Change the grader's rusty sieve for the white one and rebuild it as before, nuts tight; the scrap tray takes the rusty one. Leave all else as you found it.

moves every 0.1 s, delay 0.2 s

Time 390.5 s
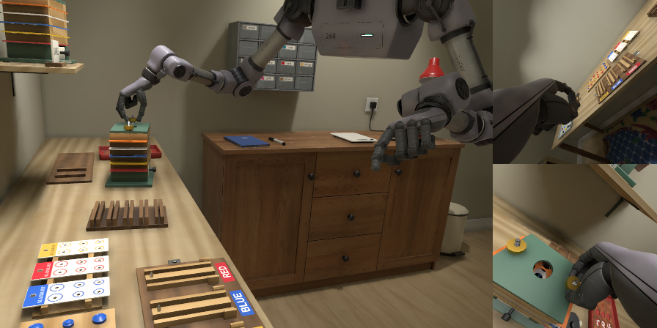C515 R408552573500600499401500510022t514528624i522564625m505564624r488542556l472540551e496524621 L572545412490585449582536544000t532422594i526390621m505460564r489462559l473464554e657532496

R497500499501556500500t501503500i500499500m500499500r500500501
R498499499501548500500t499500500i500501500m500501500r500499501
R499499498502527500500t500500499
Ri500502500m500501500
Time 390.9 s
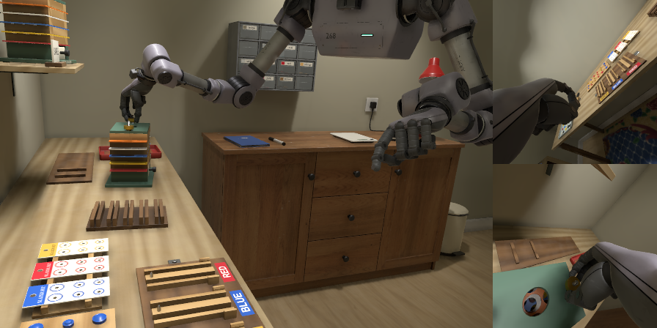C515 R407552572499600498429501571024t513526625i522565625m505565625r488542557l472540551e494527594 L572545412490585449582536544000t532422594i526390621m505460564r489462559l473464554e657532496

Rt501499500i500502500m500501500
Rt501498500i500502500m500502500
R500500500500493499500
R500501500500473499500r500500501l500500501
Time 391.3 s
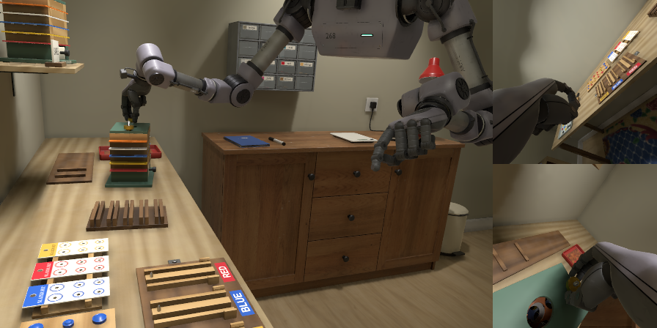C515 R407551572499600500435499576027t514525624i522567625m505567625r488542557l472540551e493526591 L572545412490585449582536544000t532422594i526390621m505460564r489462559l473464554e657532496

R501501500500454500500i500501500r500499503l500499503
R502500501500446500500r500499505l500498505
R501499500500444500500t501500500i500501500r500499505l500498505
R501499500499444500500i500501500m500501500r500499505l500499504
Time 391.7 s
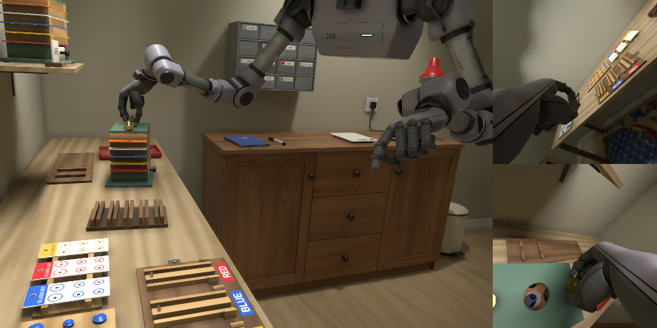C515 R407552572500600501402500518029t514524624i522568625m505568625r489541561l473538555e497528608 L572545412490586449582536544000t532422594i526390621m505460564r489462559l473464554e657532496

R502499500499445500500l500500503
R502499501499445499500r500500502
R501499501499445499500r500500501l500500501
R500499501499446500500r500500501
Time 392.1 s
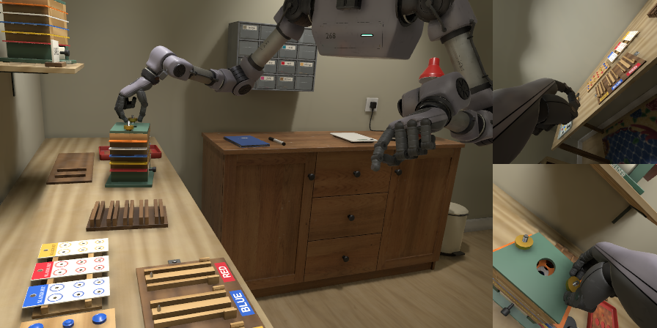C515 R408552572500600501414501449031t515524624i522569625m505569625r489540565l473538558e493515634 L572545412490586449582536544000t532422594i526390621m505460564r489462559l473464554e657532496

R499499501499450500500r500500501l500500501
R499499501499449499500
R499499501499447499500
R500499501499445499500t500504500i500497500m500496500
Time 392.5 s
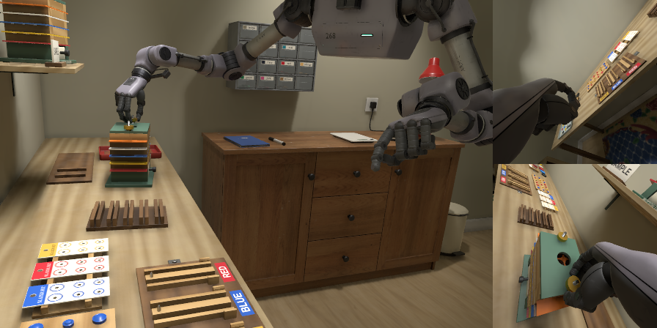C515 R408552573499600501484501401031t515524624i522569625m505569625r489540566l473538559e484506634 L572545412490585449582536544000t532422594i526390621m505460564r489462559l473464554e657532496

R501499500500448499500
R502498499500466499500i500496500
R502498499500487499500t500503500i500501500m500501500
Ri500499500m500499500
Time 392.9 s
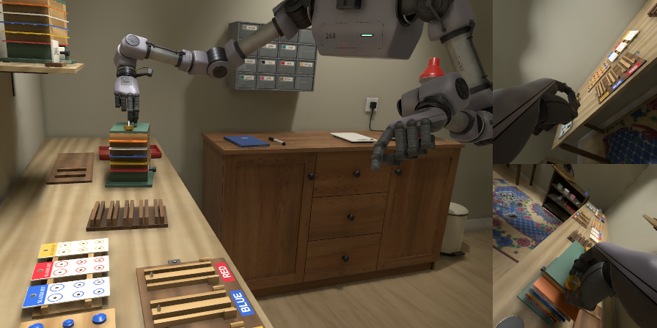C515 R408552573499600499542500409026t515526624i522567625m505566625r489540566l473538560e473503612 L571545411490585449582536544000t532422594i526390621m505460564r489462559l473464554e657532496

R500500500501504500500t501510498i500496499m500495499r500500498l500500498
R499501500501522500500t502516495i499491498m500490497r500500497
R500501500500541500500t502518494m500491496l500500497
R501501500500550500500t502519494i499490497m500491496r500500497
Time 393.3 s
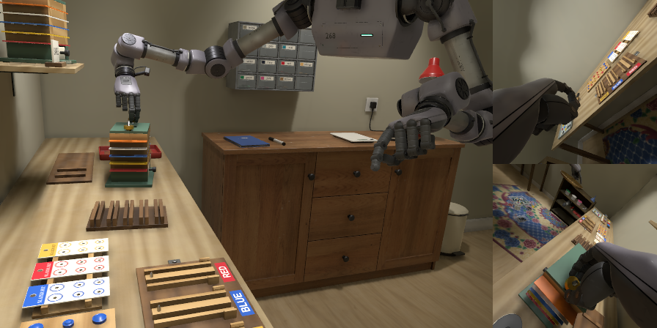C515 R408552573499600501531501405022t515528624i522566625m505564625r489540564l473538558e475504616 L572545411490585449582536544000t532422594i526390621m505460564r489462559l473464554e657532496

R501501499499553500500m500491497r500500497l500500498
R500500498499551500500l500500498
R501500498499551501500t504518495r500500497l500500498
R500501497499551501500
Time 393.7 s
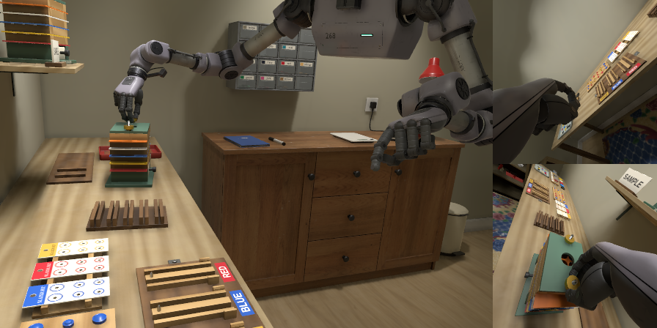C515 R408552573501600501456501410021t514529624i522566625m505564625r489540561l473538556e486506637 L572545412490586449582536544000t532422594i526390621m505460564r489462559l473464554e657532496

R500500497499554501500r500501497l500501498
R499500497500555501500
R499501498500556501500
R498500498500555501500t505520494m500493497r500501499l500501498
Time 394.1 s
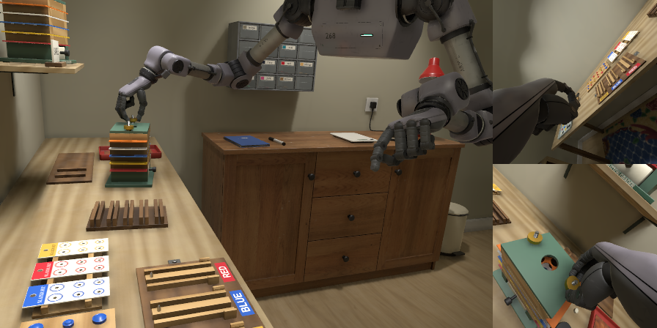C515 R408552573501600500405501468021t514528624i522565625m505563625r488541557l473539553e494518631 L572545412490585449582536544000t532422594i526390621m505460564r489462559l473464554e657532496

R498500498501556501500t505519494i499492498
R498500498501555500500t502509498i500496499m500497499l500500499
R498500498501556500500t499500500i500501500m500500501r500499501l500499501
R499500498501541501500m500501500
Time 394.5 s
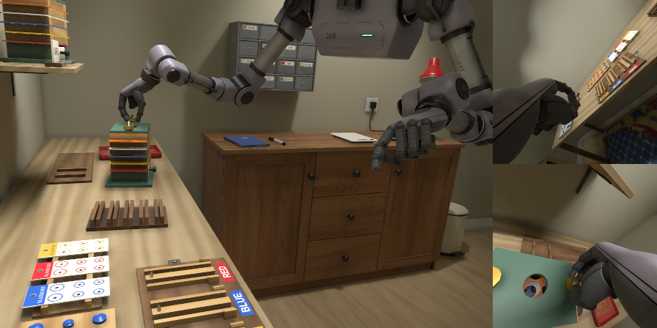C515 R408552573500600499412501548022t514527624i522564625m505563624r488542556l472539551e496528603 L572545412490585449582536544000t532422594i526390621m505460564r489462559l473464554e657532496

R499500498501519501500t501500500i500502500
R500500499501505500500t502500500m500500499
R500500499t502499500i500502500m500501500
hold
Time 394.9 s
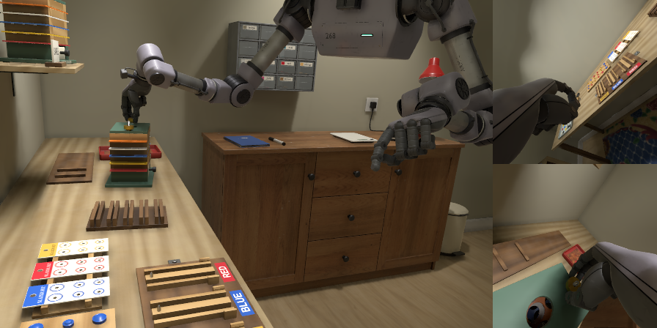C515 R407552572499600500436500576026t513525624i522566625m505566625r488541557l473539553e493526591 L572545412490585449582536544000t532422594i526390621m505460564r489462559l473464554e657532496

R500500499500485499500m500501499
R500500500500463499500
R501501501500450500500i500499500
R502500500500445500500l500500501
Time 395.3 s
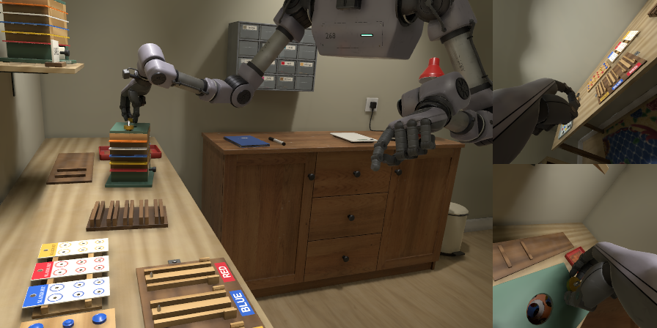C515 R407552572500600500419500558028t514524624i522567625m505568624r488541557l473539553e495528598 L572545411490585449582536544000t532422594i526390621m505460564r489462559l473464554e657532496

R501499500499445500500i500500501m500501501r500500503l500500503
R501499500499444500500i500501501r500499504l500499504
R501499501499445500500r500500504
R501499500499445500500i500501500r500500503
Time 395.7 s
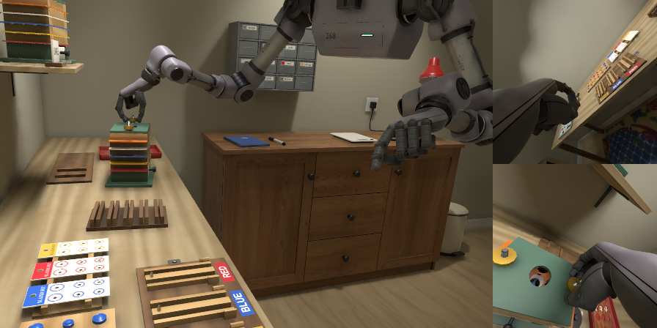C515 R408552572500600501405500470029t514524624i522568626m505568625r489540561l473538556e495522626 L572545412490586449582536544000t532422594i526390621m505460564r489462559l473464554e658532496

R501499501499445499500t501500500m500501500r500500503l500500502
R500499502499448499500i500501500r500500503l500500502
R499499502499450499500
R499499502499450499500i500501500r500500502l500500501
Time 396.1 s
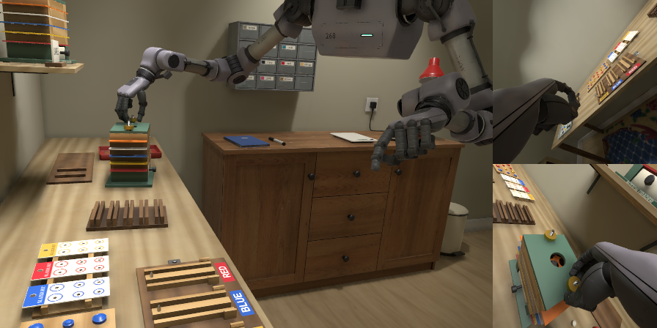C515 R408552572500600502448501415030t515524624i522568625m505569625r489540564l473538558e487507638 L572545412490585449582536544000t532422594i526390621m505460564r489462559l473464554e657532496

R500499501499447499500t500503500i500497500m500498500l500500501
R500498501499446500500t500505500i499494500m500495500
R501498499499453499500t500505500
R501499499500475499500t500501500i500497499m500500499
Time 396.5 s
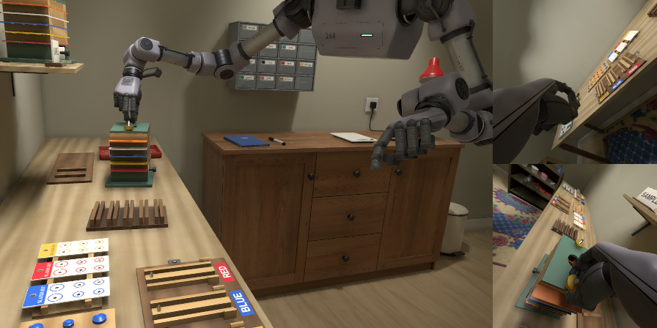C515 R408552573499600499531500405025t515527625i522567626m505567625r489540566l473538559e477505620 L572545412490585449582536544000t532422594i526390621m505460564r489462559l473464554e657532496

R501500500501493499500t500508498i500496499m500499499r500500499l500500499
R501500501501500499500t500516495i500494498m500496498r500500497l500500497
R500500500501510500500t501516495m500494498
R499500500501529500500t501514496i499493498r500500497
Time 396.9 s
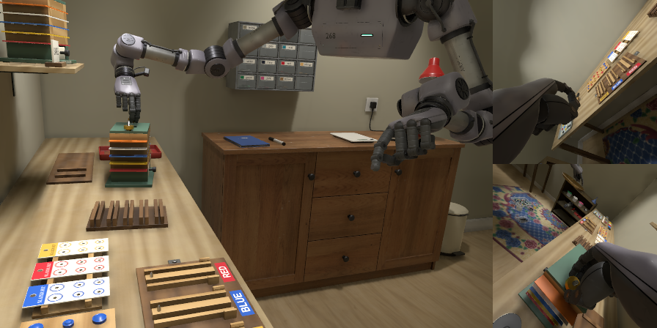C515 R408552573500600500543500410022t515528624i522565625m505566624r489540565l473538558e473503611 L572545412490585449582536544000t532422594i526390621m505460564r489462559l473464554e657532496

R499500499500546500500m500494498r500500497l500500498
R499500499500552500500t501515496i499492498m500493498l500500498
R499500499500553501500t502518494i499491497m500492497r500500497l500500498
R499500498499552501500t502519494i499490497m500491497r500501497l500501498
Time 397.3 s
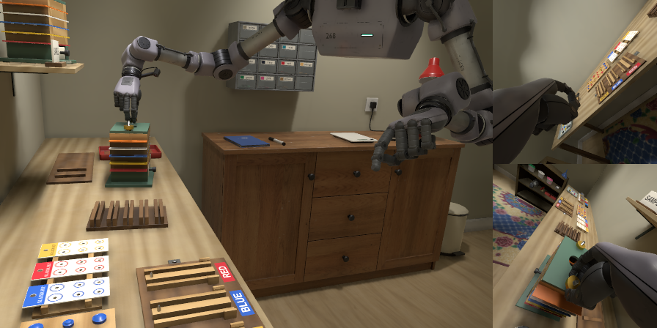C515 R408552573500600501487501401021t515529624i522565625m505566624r489540561l473538555e482506631 L572545412490586449582536544000t532422594i526390621m505460564r489462559l473464554e657532496

R499500498499551501500l500501498
R499500498499552501500i499491498r500501498l500501498
R498500498500555501500
R498500499500555501500
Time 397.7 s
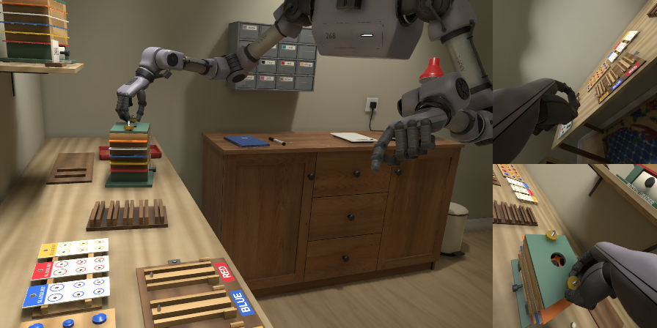C515 R408552572500600500421500439021t515528624i522563625m505565624r488541558l473539553e491511637 L572545412490586449582536544000t532422594i526390621m505460564r489462559l473464554e657532496

R497500499500555501500t502520494r500501499l500501499
R497500499500556500500
R498500499501556499500t502515496i500494498m500494498
R498500500501555499500t501505499i500498500m500498500
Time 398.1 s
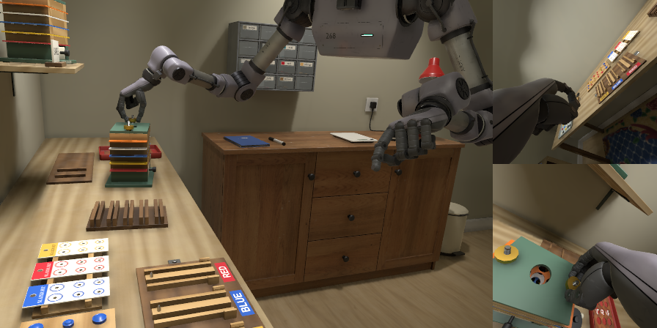C515 R408552572499600499401500517021t514528624i522563625m505565624r488542556l472540552e497527614 L572545412490585449582536544000t532422594i526390621m505460564r489462559l473464554e657532496

R499500500501552500500t501500500i500501500m500501500r500499501l500499501
R499500499502533500500t501500500
R500500499502511499500t501500500i500502500m500501500
Rt501500500i500502500
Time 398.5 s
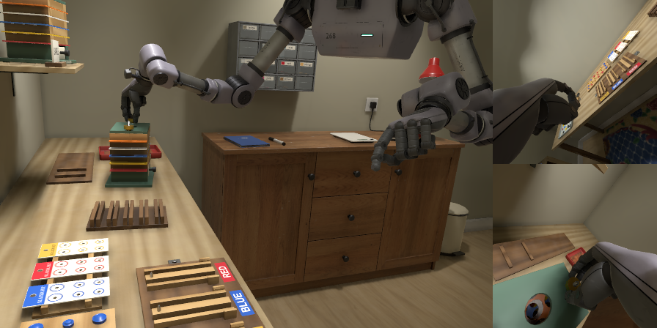C515 R407552572499600499434500575024t514526624i522564625m505567625r488541557l473539552e493526592 L572545411490585449582536544000t532422594i526390621m505460564r489462559l473464554e657532496

Rt500498500i500503500m500502500
Rt500498499m500503499
R500500500500497500500i500502500
R500500500500478500500t500499500i500503500m500501500r500499503l500499502
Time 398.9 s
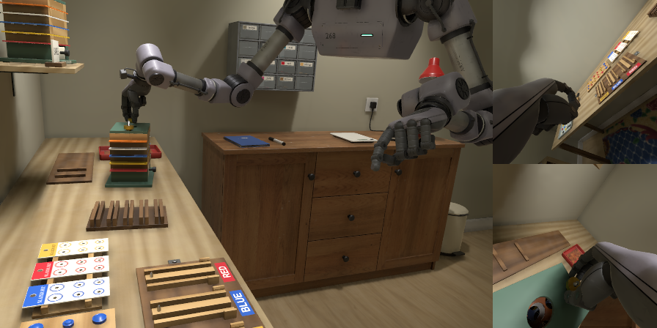C515 R407552572499600500435499576028t514525624i522566625m505568625r488541557l473539552e493526591 L572545412490585449582536544000t532422594i526390621m505460564r489462559l473464554e657532496

R501501500500456499500r500499505l500499504
R502501501500446499500m500499501r500499506l500499505
R501500500500444500500t501501500r500500505l500500504
R501499499499444500500m500500501l500500503
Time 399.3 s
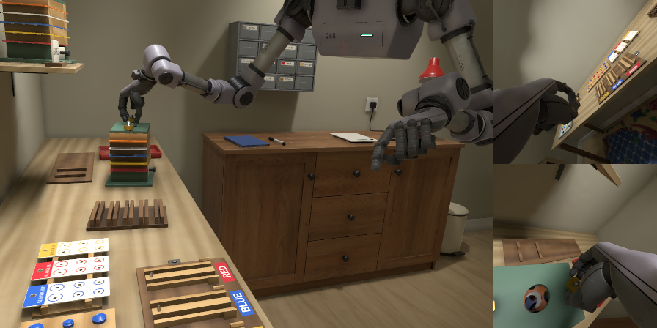C515 R407552572500600501403500523031t514524624i522569625m505569625r489540563l473538557e497528607 L572545412490586449582536544000t532422594i526390621m505460564r489462559l473464554e657532496

R502499500499445500500r500500502
R502499501499444500500
R501499501499444499500
R500499501499446499500
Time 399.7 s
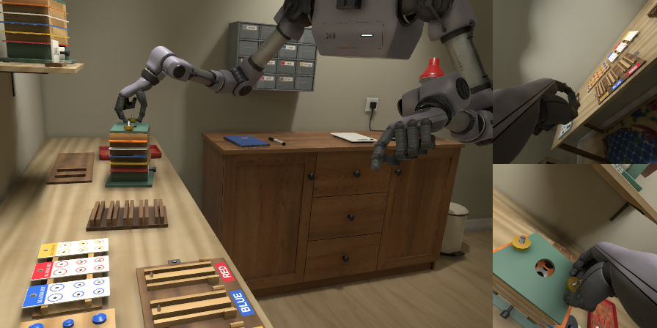C515 R408552572500600501412500453031t515524624i522569625m505569626r489540565l473538559e493516633 L572545412490586449582536544000t532422594i526390621m505460564r489462559l473464554e658532496

R500498501499449499500
R500499502499448499500
R500499501499448499500i500499500m500499500r500500501l500500501
R499499500499447500500t500503500i500496500m500495500
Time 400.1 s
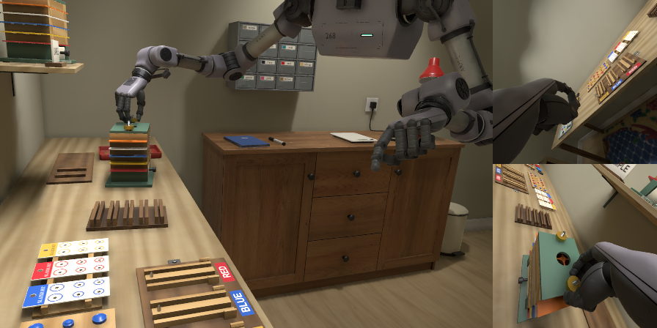C515 R408552573500600502471502404030t515524624i522569625m505569626r489540565l473538559e484506635 L572545412490585449582536544000t532422594i526390621m505460564r489462559l473464554e657532496

R500499500499445500500t500504500i500495500m500494500
R502498499499462499500t500504500i500499500
R502498499500483498500t500504500m500499499
Rt500506499i500497499m500497499r500500499l500500499
